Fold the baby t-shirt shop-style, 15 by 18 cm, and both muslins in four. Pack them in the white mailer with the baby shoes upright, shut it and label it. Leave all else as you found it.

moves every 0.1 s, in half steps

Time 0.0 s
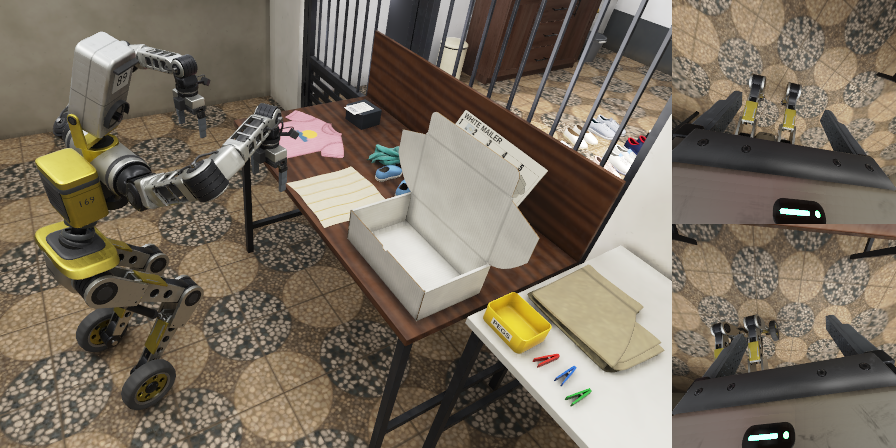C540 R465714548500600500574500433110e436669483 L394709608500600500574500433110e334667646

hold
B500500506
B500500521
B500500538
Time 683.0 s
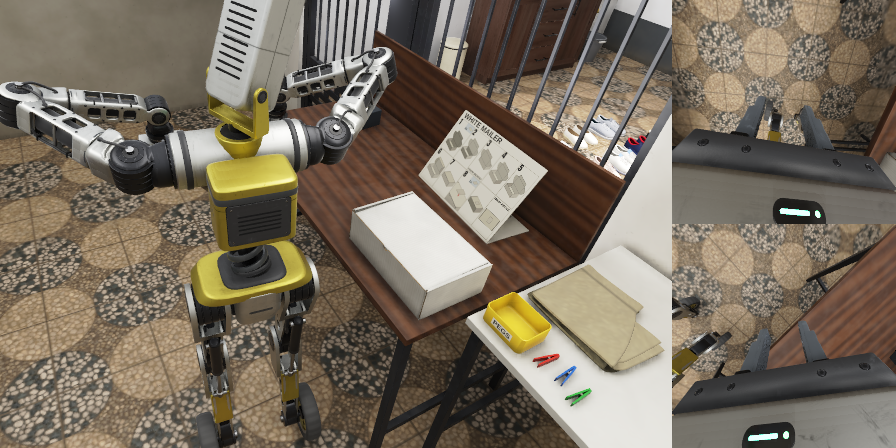C540 R457700588478593528499471596040e537625570 L392703538493598516592500539050e336632492

B561500499
B564500499
B567500500
B569500500
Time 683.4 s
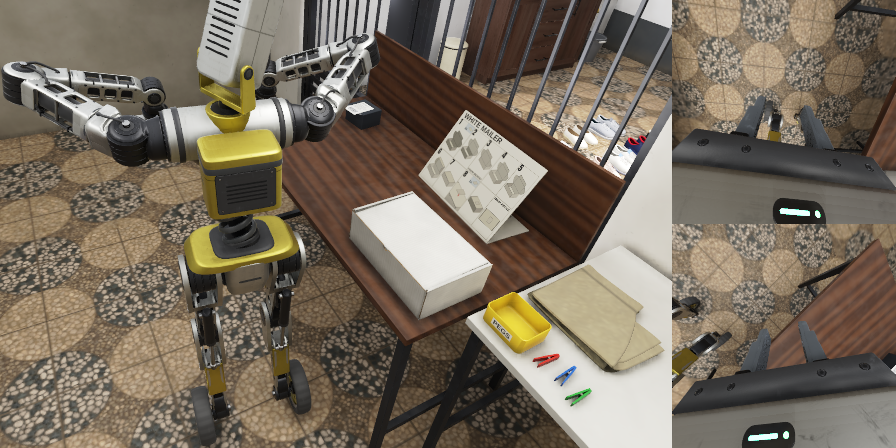C540 R446700614478593528499471596040e527625596 L382703565493598516592500539050e326632518

B570500500
B570500500
B569500500
B567500500
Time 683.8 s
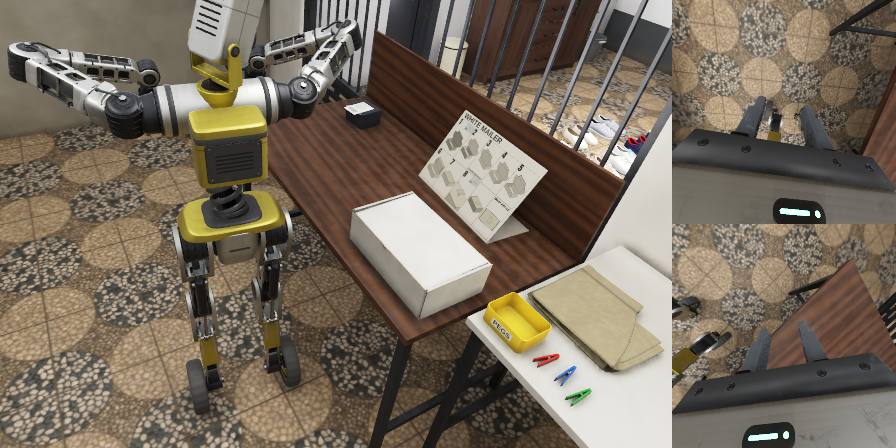C540 R435700643478594528499471596040e515625624 L370703593493598516592500539050e314632547

B565500499
R500500500 B561500499
B557500500
B551500500
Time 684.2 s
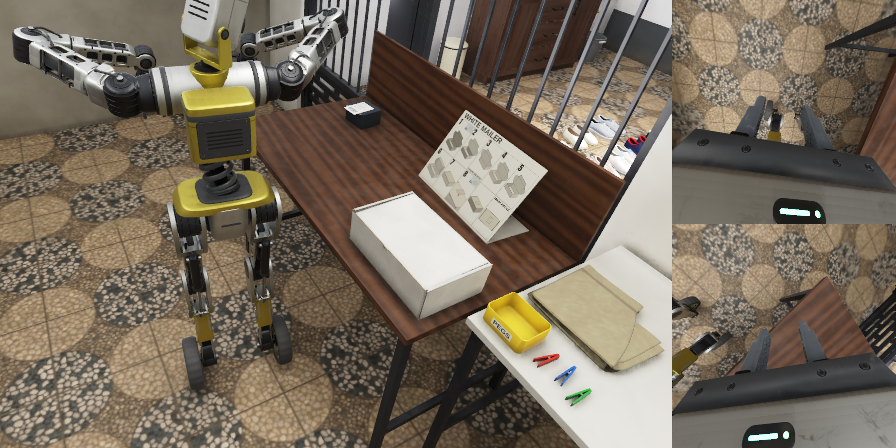C540 R426700666478594528499471596040e505625650 L361703616493598516592500539050e304632572

B545500500
B539500500
B532500500
B525500500
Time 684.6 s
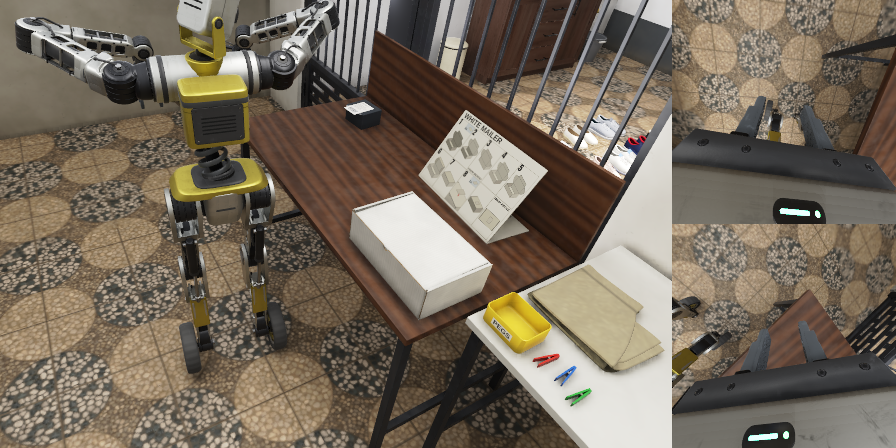C540 R418700685478594528499472596040e498625666 L353703635494598516592500539050e297632589

B517500500
B508500500
hold
hold
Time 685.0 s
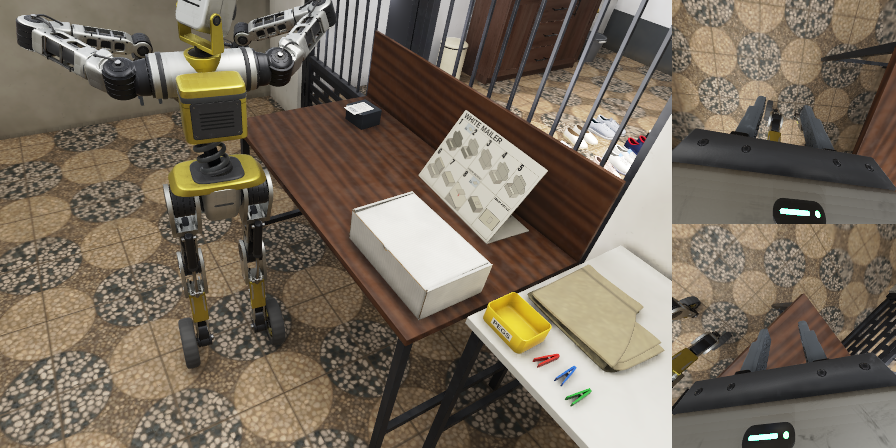C540 R416700689478594528499471596040e496625670 L351703639493598516592500539050e296632593

hold
hold
hold
hold
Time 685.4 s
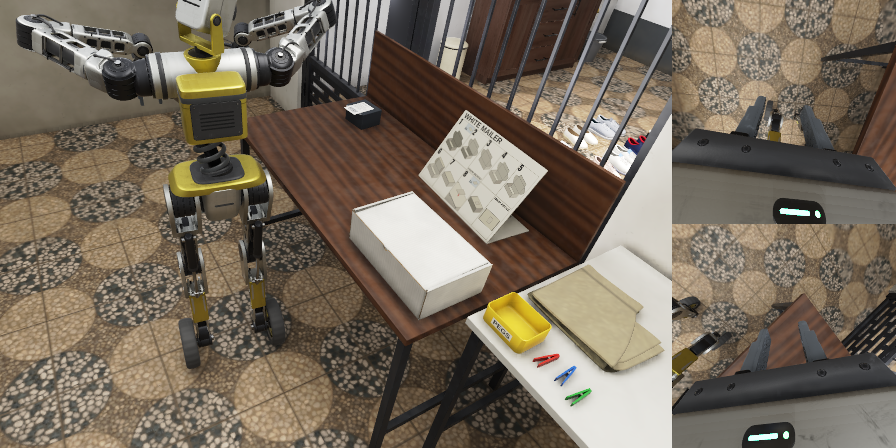C540 R416700689478593528499471596040e497625670 L351703639493598516592500539050e296632593

R541512514507512495500
R580526527513526488500e543530487
R596530530515530486500e548542484
R597528531516530485497e548544481
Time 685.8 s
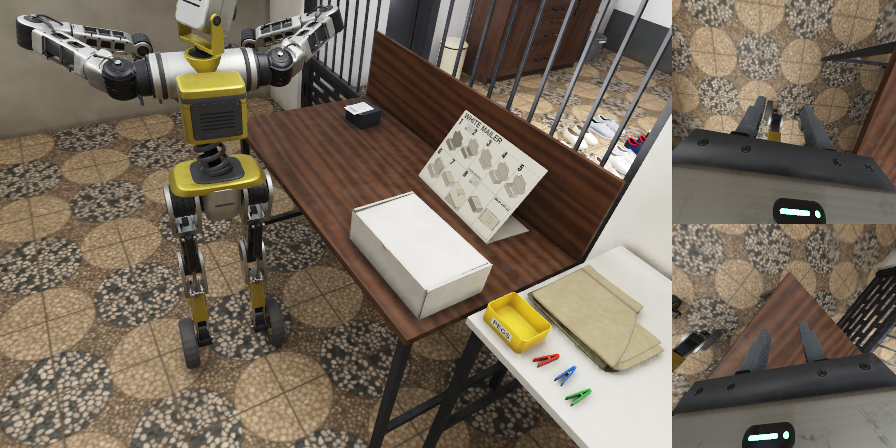C540 R427704693487592536509465593040e504631668 L351703639493598516592500539050e296632593

R596528530516530485497e545540478
R596528530516530485500e541542477
R596528530516530485500
R596528530516530487500
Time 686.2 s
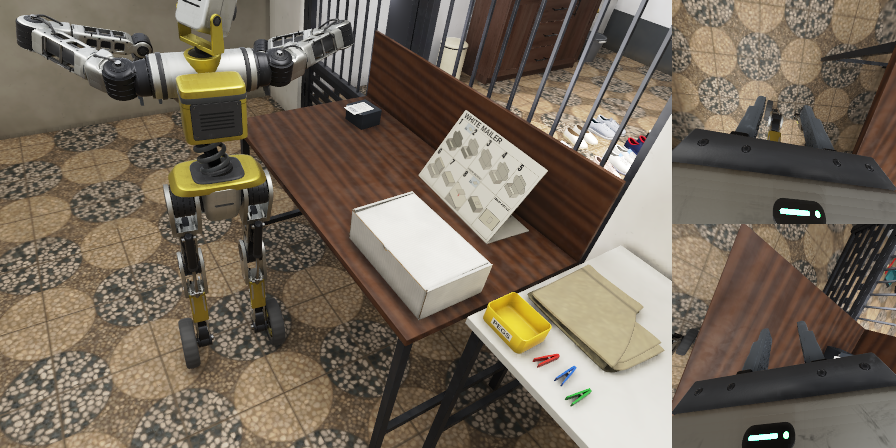C540 R451711700509587548526451583037e514640663 L351703639493598516592500539050e296632593

R597526528516530487500
R596526527516530485500e528536477
R596526527516530485500
R596528527516530485500
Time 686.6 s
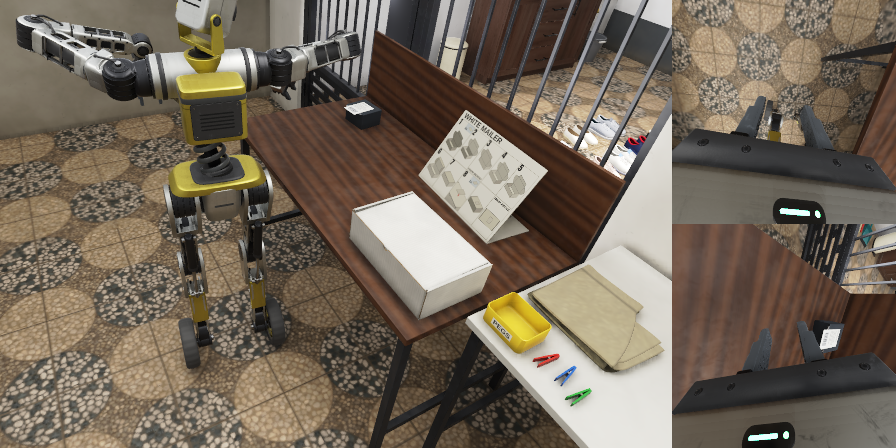C540 R472717707529579554538438569037e520646657 L351703639493598516592500539050e296632593

R596526527516530485500
R594526526515530486497
R595526524515530486500
R595524524516530485500
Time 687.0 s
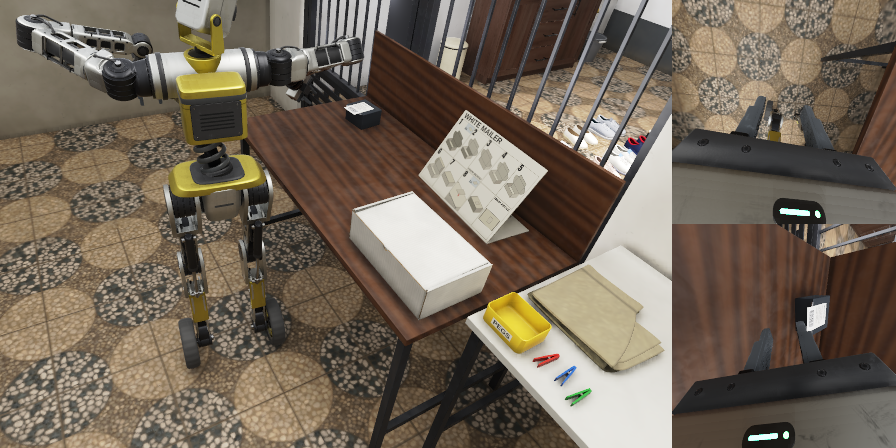C540 R493723713550568554545427551034e522650655 L351703639493598516592500539050e296632593

R595524524517530486500
R587524522516528487500
R553514512509516492500
R517504504
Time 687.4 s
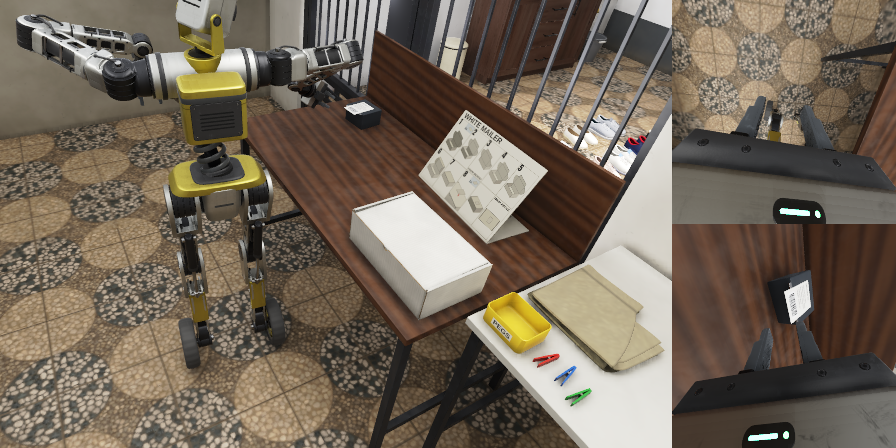C540 R511727717565557550546418534034e521652656 L351703639493598516592500539050e296632593

hold
hold
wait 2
R498500499
hold
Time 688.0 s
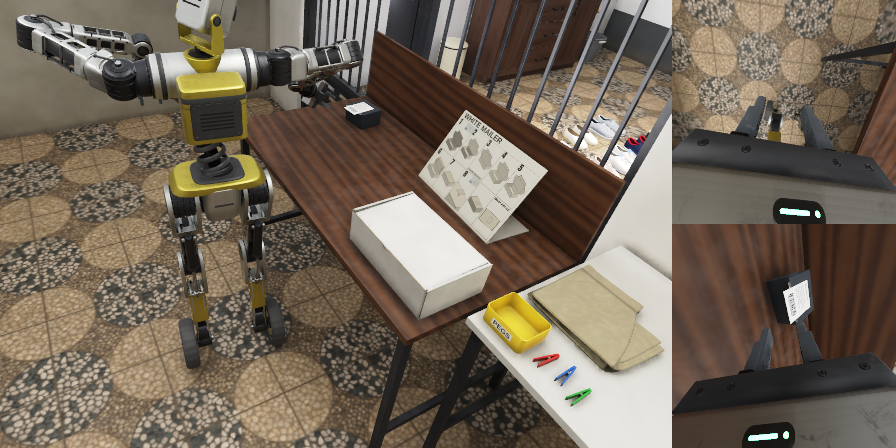C540 R511727717565557550546418534034e521652655 L351703639493598516592500539050e296632593

R498500499
hold
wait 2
R518518510506500490497e491518508
R537534519514500481500
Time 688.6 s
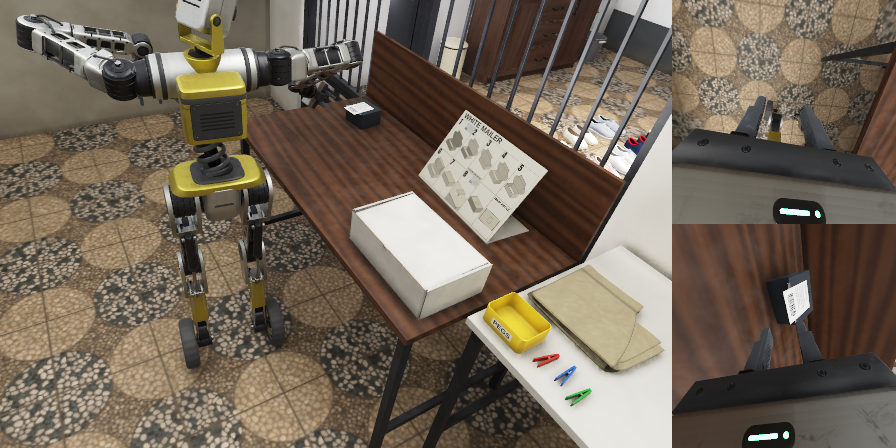C540 R512728718567554551543416533034e520654656 L351703639493598516592500539050e296632593

R545542521518500476500
R543538521518500476500
R535530520516498479500
R530522521514498481497e478538510
